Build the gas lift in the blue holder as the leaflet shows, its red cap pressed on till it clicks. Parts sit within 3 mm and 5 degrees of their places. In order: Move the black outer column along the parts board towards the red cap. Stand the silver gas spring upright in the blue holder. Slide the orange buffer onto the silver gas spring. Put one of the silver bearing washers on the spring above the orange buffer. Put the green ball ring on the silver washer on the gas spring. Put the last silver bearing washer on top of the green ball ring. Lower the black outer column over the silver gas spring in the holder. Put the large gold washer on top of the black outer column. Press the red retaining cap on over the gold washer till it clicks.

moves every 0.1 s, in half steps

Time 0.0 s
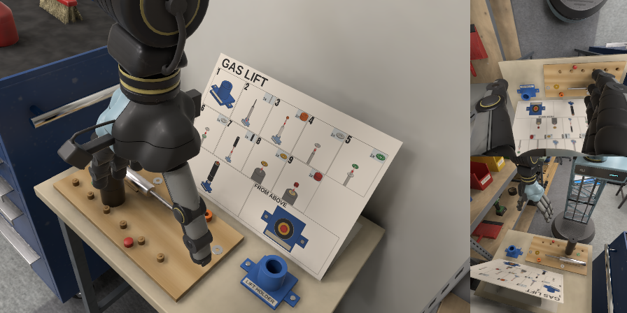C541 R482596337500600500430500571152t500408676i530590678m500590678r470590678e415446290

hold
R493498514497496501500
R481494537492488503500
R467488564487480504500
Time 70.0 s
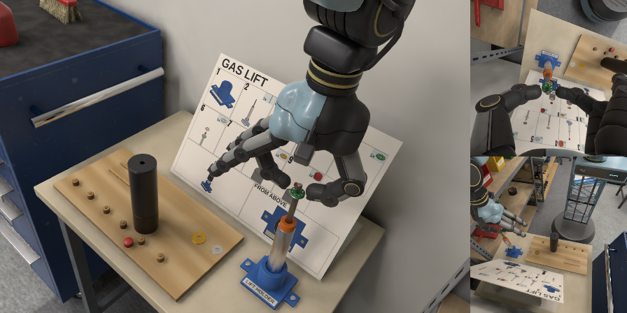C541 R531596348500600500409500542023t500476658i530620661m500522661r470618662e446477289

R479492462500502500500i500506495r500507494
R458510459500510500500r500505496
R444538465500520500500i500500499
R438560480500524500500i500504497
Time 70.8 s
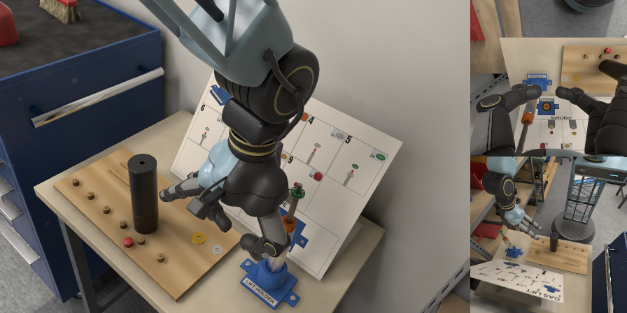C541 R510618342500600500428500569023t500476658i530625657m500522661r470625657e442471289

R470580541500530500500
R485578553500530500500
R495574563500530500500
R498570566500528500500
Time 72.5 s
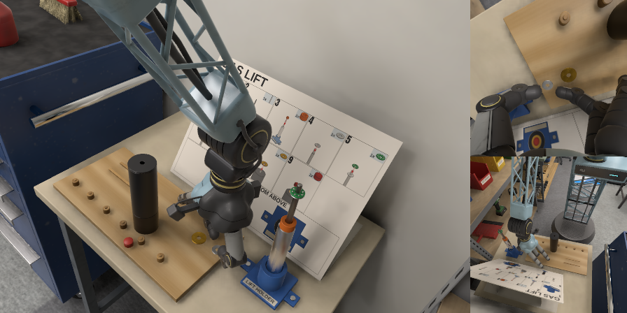C541 R507652363500600500457500590023t500476658i530625657m500522661r470625657e452494315

R498514499
R498506499
hold
hold
Rt500503500m500496500
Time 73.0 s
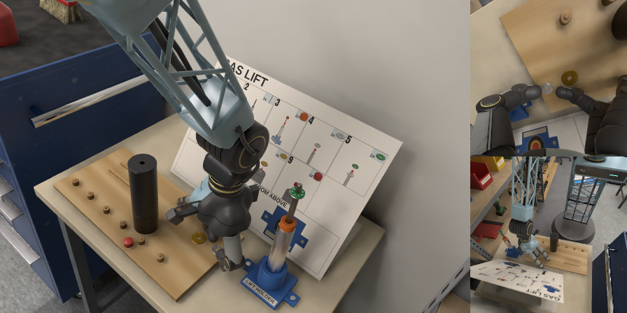C541 R507655363500600500457500590023t500476658i530625657m500522660r470625657e453495316

Rt500505500m500495500
Rm500495500
Rt500504500m500495500
Rt500504500m500495500
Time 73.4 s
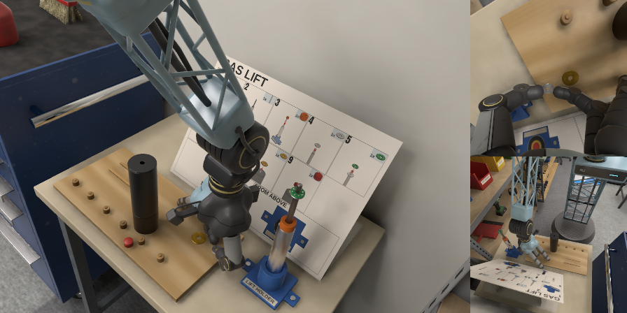C541 R507655363500600500457500590015t500479658i530625657m500518660r470625657e453495316

Rm500495500
Rt500500499i500499501m500498499
Rt500502498i500494505m500495497r500496503
Ri500493506r500492506
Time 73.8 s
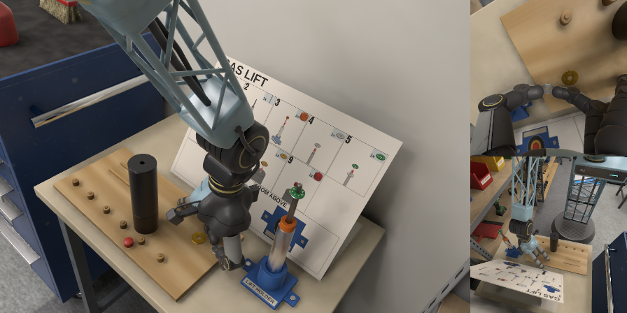C541 R507655363500600500457500590014t500479658i530622659m500516660r470622659e452495316

Rt500504498i500492506m500494497r500492507
Ri500492506r500492506
Ri500492506r500492506
Ri500492506r500494504
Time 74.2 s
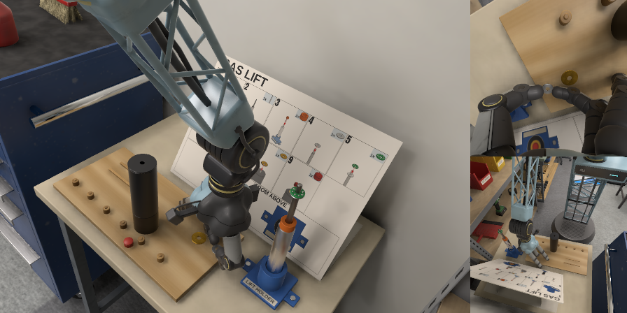C541 R507655363500600500457500590014t500479658i530617663m500516660r470609670e453495316

R500490500t500506497m500492496
R501468498t500507497i500492505m500490495r500503498
R501438498501492498500i500492505r500503498
R503410499502482496500i500492505
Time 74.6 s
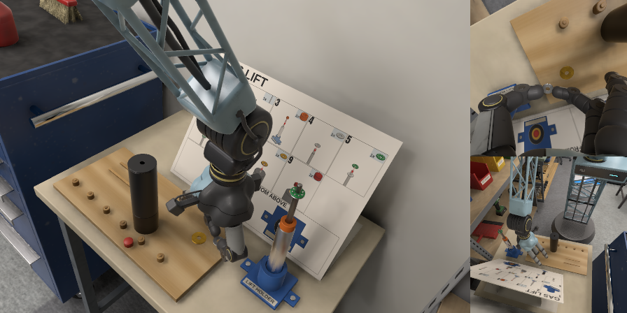C541 R507645363501600501454499589014t500479658i530608669m500516660r470606671e451490313

R505398498502478496500i500492505r500502499
R506396496502476496500i500492505
R507396495504474497500i500492504
R506396496503472499500
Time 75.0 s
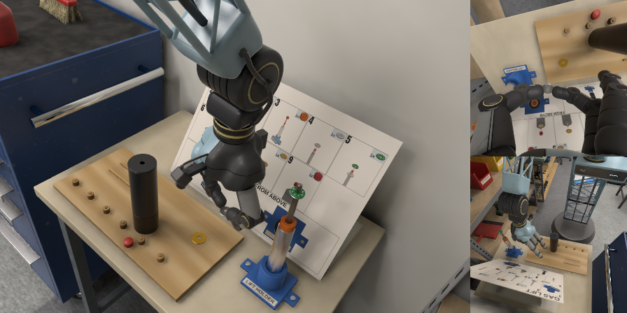C541 R508625362503600503440499580014t500479658i530600674m500516660r470608671e444476305

R509398496503472499500
R514400494504472497500i500497501
R522402487504472497500
R532404480504472497500
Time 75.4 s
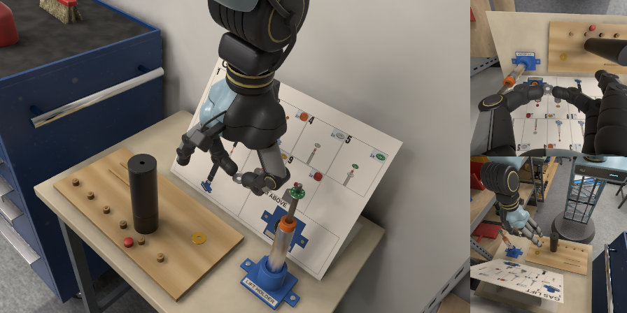C541 R512601360504600507422499563014t500479658i530595676m500516660r470608670e438467295

R547416474504472497500
R562430466504472497500
R567446465504476497500
R561464468504482497500
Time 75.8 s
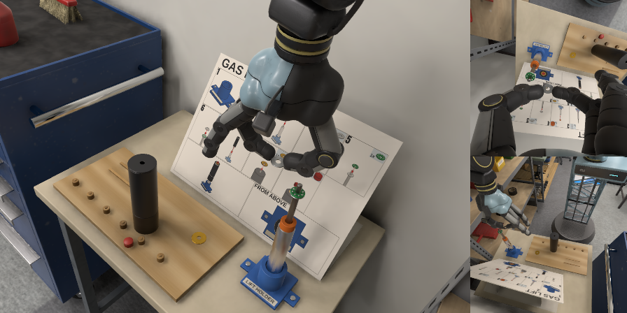C541 R525586353505599510411500546014t500479658i530595676m500516660r470608670e438466285

R546480476503488499500
R530494484501492498500
R518502491
R508504497
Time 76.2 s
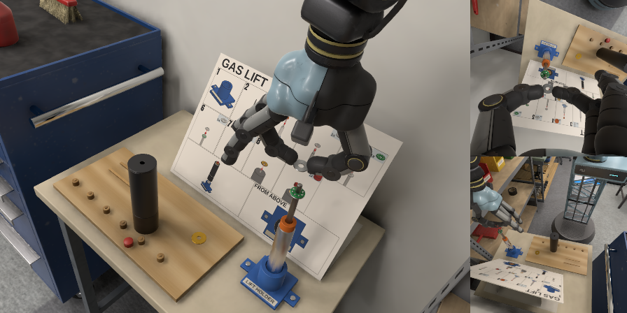C541 R531585350505599511409500542014t500479658i530595676m500516660r470608670e440469282

R505502498
hold
R500500500
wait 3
R500502500
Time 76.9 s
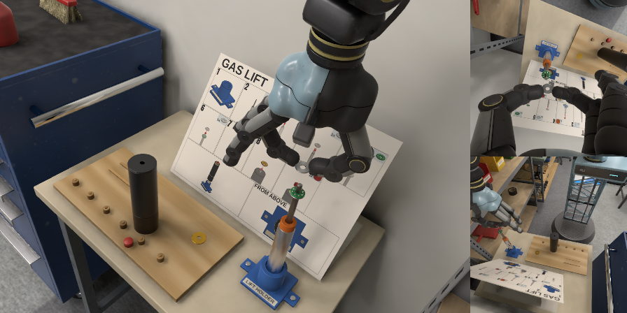C541 R531585350505599511409500542014t500479658i530595676m500516660r470608670e441469282

R499506497
R498510495
R499510493
R501510494
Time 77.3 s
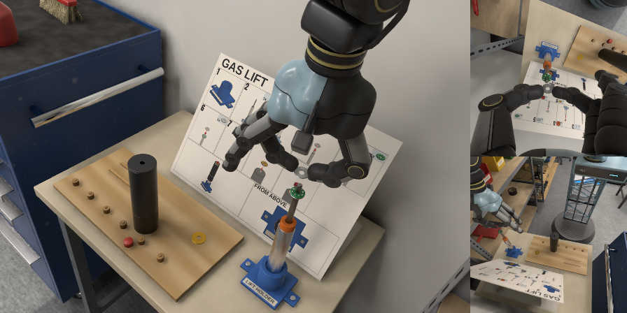C541 R531587349505599511409500542014t500479658i530595676m500516660r470608670e441470282

R500510496
R500510496
R498510495
R498510495e505508489
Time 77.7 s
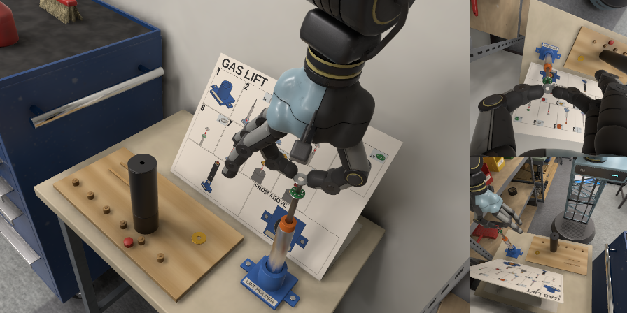C541 R531589348505599511409500542014t500479658i530595676m500516660r470608670e442470281

R500510496e505508491
R501508498
R500506504
R501506507
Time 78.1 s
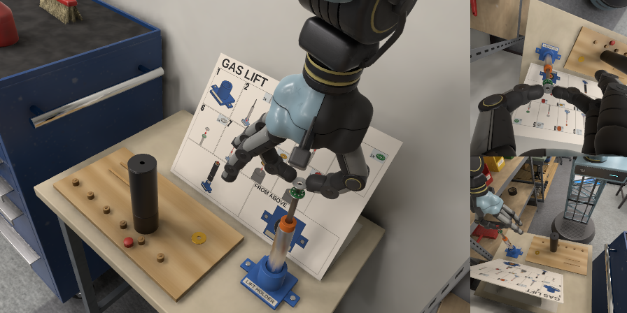C541 R531591348505599511409500542014t500479658i530595676m500516660r470608670e442472280

R503506504
R503506504
R501504503
R501504503497500501500
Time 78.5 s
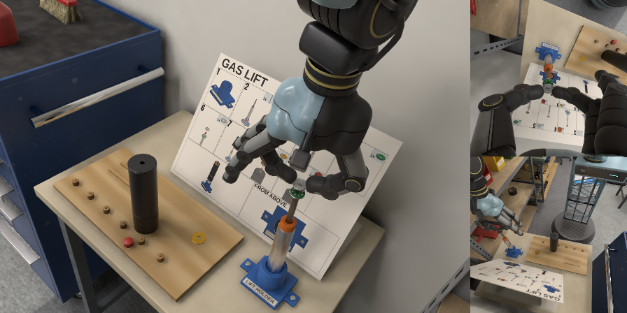C541 R532592348505599511409500542014t500479658i530595676m500516660r470608670e443473281

R500504500494500504500
R500506500490500506500
R498508499488500505500
R498510499487500504500
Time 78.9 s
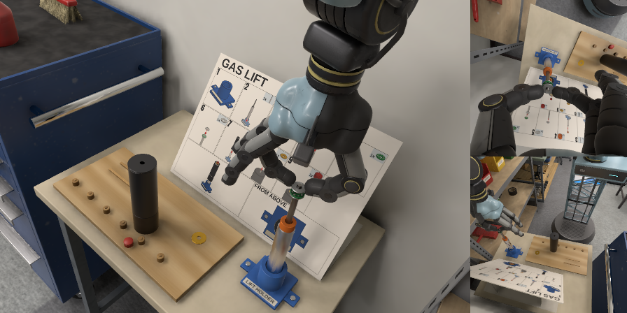C541 R532594348501600503409500542014t500479658i530595676m500516660r470608670e445475285

R500508500489500504500
hold
hold
hold
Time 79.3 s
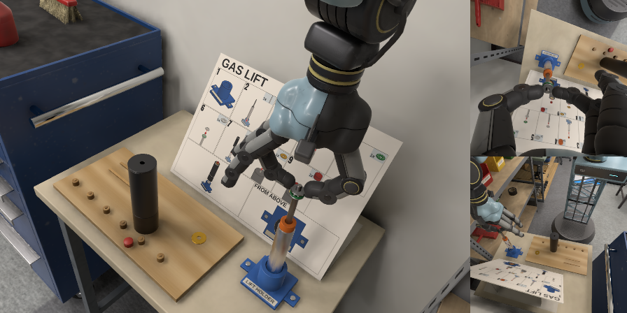C541 R531595348500600500409500542014t500479658i530595676m500516660r470608670e446476288

hold
R500502500t500505497m500493497
Rt500501499m500498499
Rt500499500m500501500
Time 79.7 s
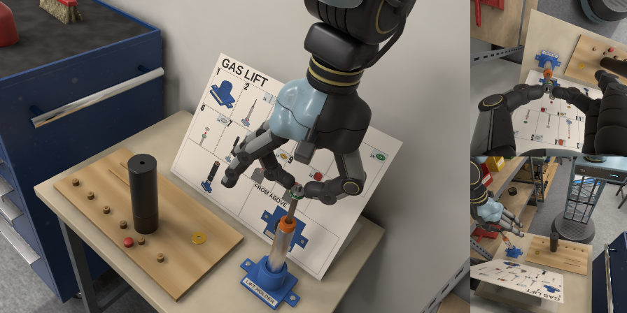C541 R532595348500600500409500542014t500479658i530595676m500516660r470608670e446476288

hold
Rt500498500m500502500
Rt500496500i500514493m500505500r500508494
Ri500520489m500505500r500512491
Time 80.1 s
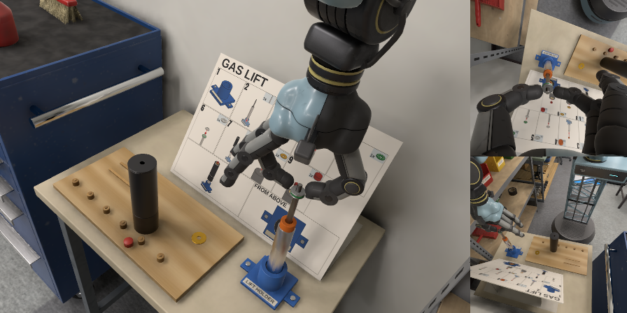C541 R532595348500600500409500542017t500478658i530597675m500518660r470609670e446476288

Rt500498500i500522487r500512490
Ri500516489r500509493
R497498496i500511491r500505496
R487492478t500496500i500507494m500504500
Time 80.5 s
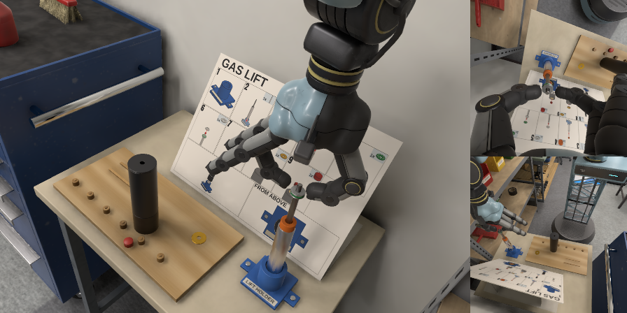C541 R531595348500600500409500542023t500475658i530621660m500522660r470621660e446476288

R469486464t500493500m500508500r500505496
R438492485t500490501m500510500
R414504519t500489502m500511502
R404514543t500488507m500512507r500502498
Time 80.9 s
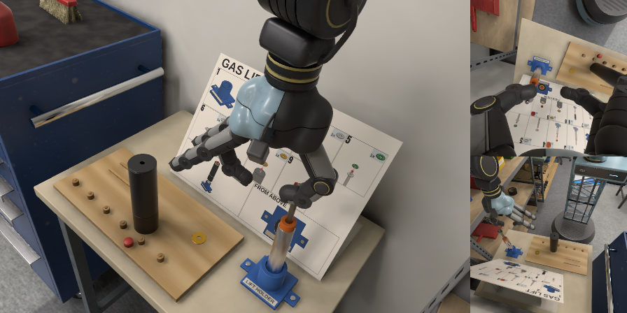C541 R519594346501600500409501542041t500467659i530625657m500531661r470623659e439467285

R404516552t500488511m500511511
R405516555m500508509
R405516555
R405516555
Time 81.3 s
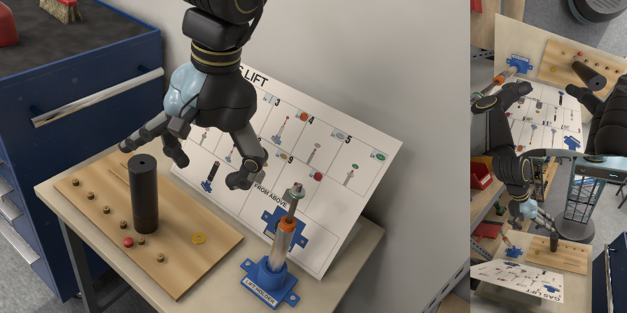C541 R496598359501600500409501542065t500455670i530625657m500543672r470623659e432460292

R405516555
R405518555
R410516553t500501499
R424514544
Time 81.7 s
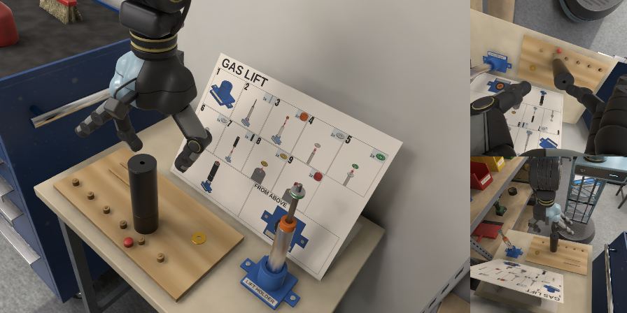C541 R476602371501600500409501542065t500455670i530625657m500543672r470623659e426456300

R442512536
R462512521
R481514511
R491512504
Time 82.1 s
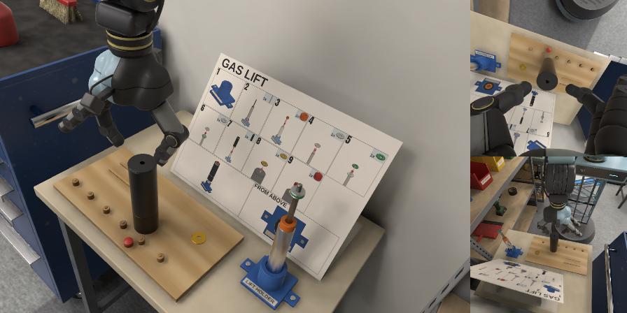C541 R469605375501600500409501542064t500456670i530625657m500543672r470623659e424455305

hold
R500502500
Re508504493
hold
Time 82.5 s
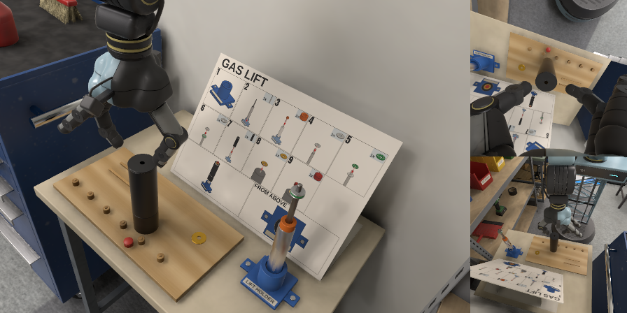C541 R469605375500600500409500542064t500456670i530625657m500543672r470623659e425456305

hold
hold
R502534501
R506566501
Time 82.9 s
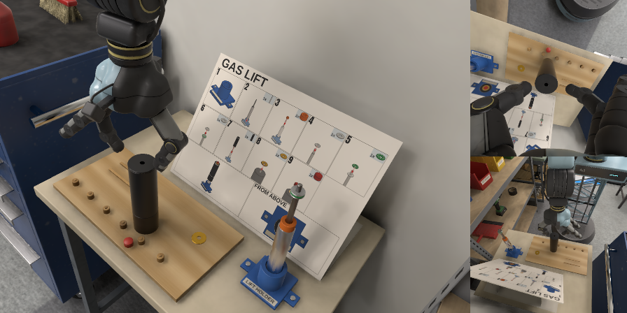C541 R469610375500600500409500542064t500456670i530625657m500543672r470623659e426457305

R506572501
R504552500500500500500
R501532498
R502522501
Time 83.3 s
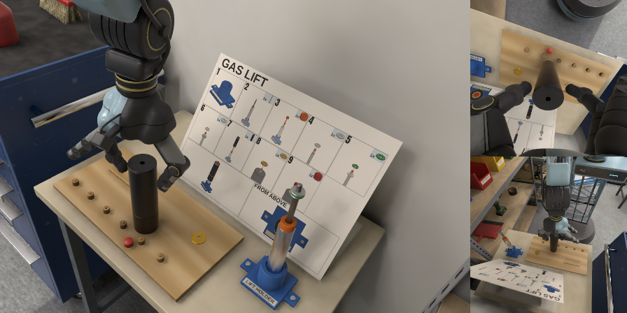C541 R470621375500600500409500542064t500456670i530625657m500543672r470623659e432464309

hold
hold
Rt500501497m500498497r500502498
Rt500505492m500494492
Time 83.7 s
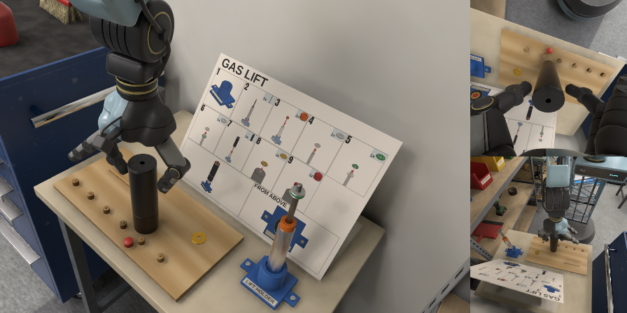C541 R470621375500600500409500542063t500456669i530625657m500542671r470623659e433464310

hold
Rm500495493
Rt500501497m500496495
Rt500501498m500496496
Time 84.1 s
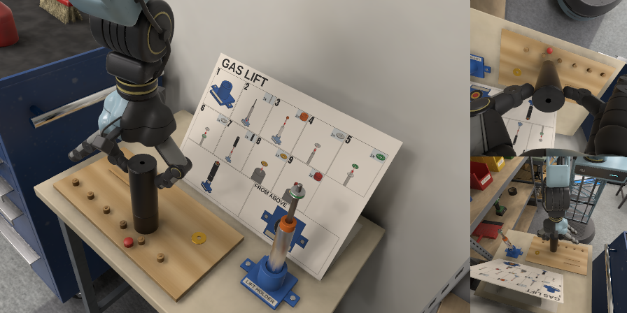C541 R470621375500600500409500542050t500462661i530625657m500535662r470622659e433464310

Rt500501498m500496498
Rt500502497m500501500
Rt500503498
Rt500503502i500499501m500491497r500501499
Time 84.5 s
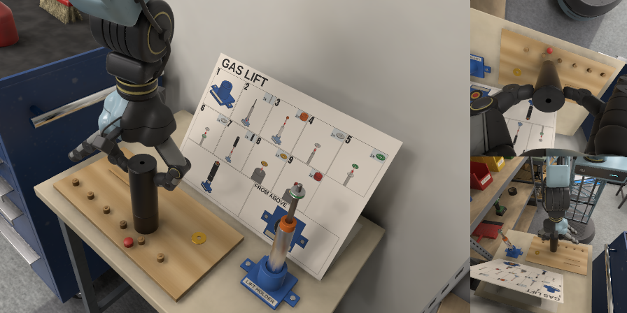C541 R470621375500600500409500542048t500463658i530625657m500534661r470622659e433464310

Rt500508501i500495504m500482493r500498502
Rt500513499i500491507m500477490r500494505
Rt500513497i500492507r500492507
Rt500514493i500492506m500478491r500491507
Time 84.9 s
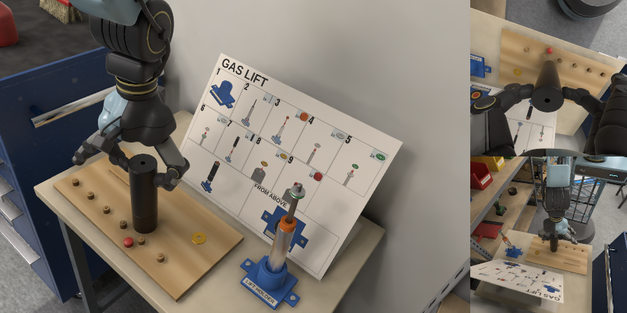C541 R470621375500600500409500542044t500464660i530617663m500531660r470616664e432464310

Ri500492506r500493505
Ri500492505r500495504
Ri500492505m500478491
R501496498i500492505
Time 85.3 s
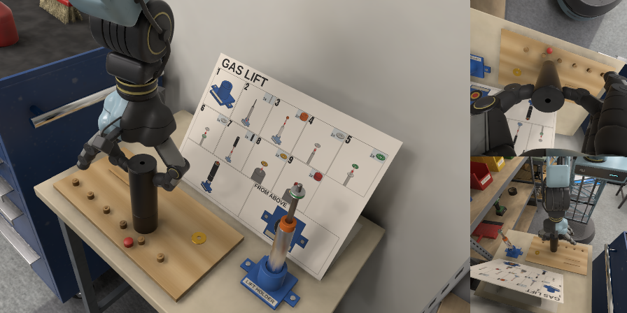C541 R470621375500600500409500542043t500465659i530607670m500531660r470608670e433464310

R504474497i500492505
R511450496
R531428487
R555418476
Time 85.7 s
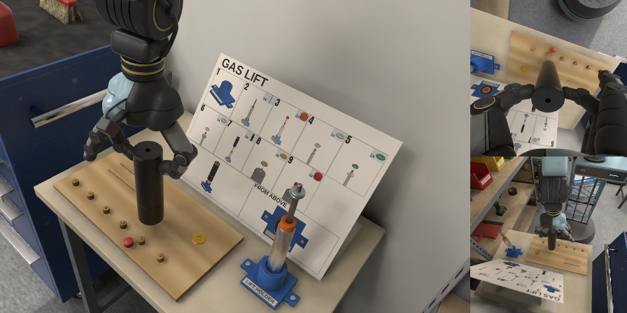C541 R475610373500600500409500542043t500465659i530600675m500531660r470606671e430461306

R569416470
R569418470
R568420472
R571420471
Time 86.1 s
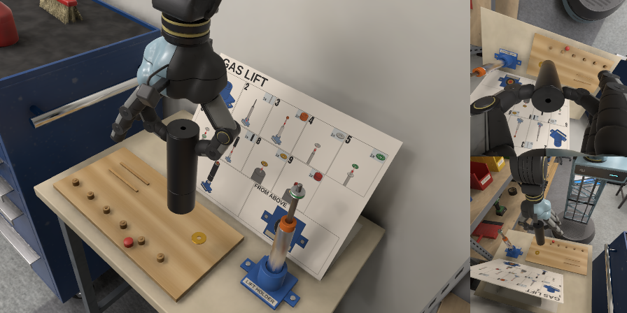C541 R490592367500600500409500542043t500465659i530600675m500531660r470606671e428457296

R569422470
R569422470
R568420472
R569420470
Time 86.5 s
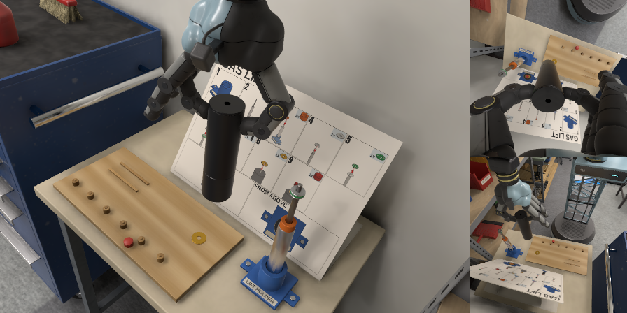C541 R505575360500600500409500542043t500465659i530600675m500531660r470606671e428456291

R570422468
R571424471
R572424469
R572428469
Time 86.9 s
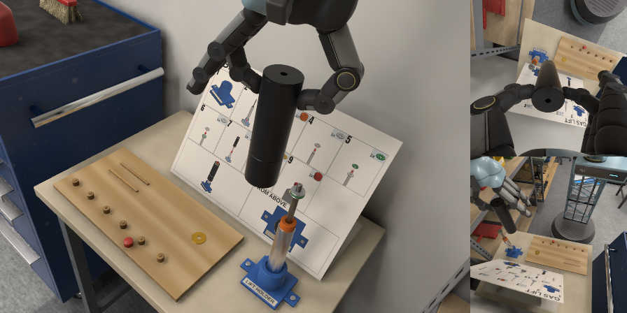C541 R521559353500600500409499542043t500465659i530600675m500531660r470606671e430458288

R564444472
R554464478
R538486483
R523498489t500513494m500479492
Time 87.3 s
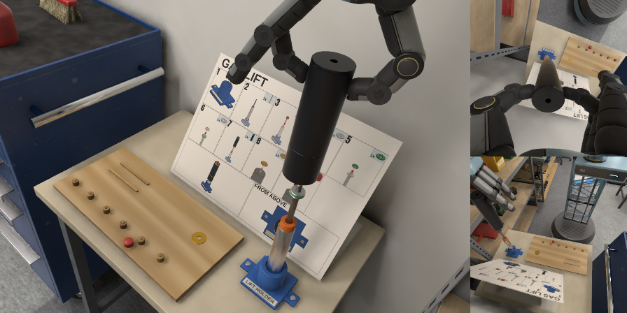C541 R531553349499600500409499542043t500465659i530600675m500531660r470606671e434462288

R509504496
R503502499
R500500500
hold
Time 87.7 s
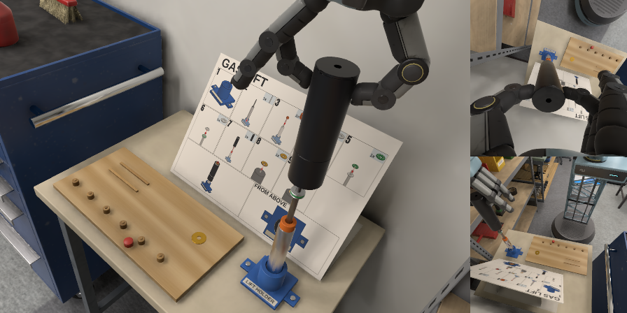C541 R532554348500600500409500542043t500465658i530600675m500532661r470606671e435464288

hold
hold
R497504501504500502500
R500512500507500504500
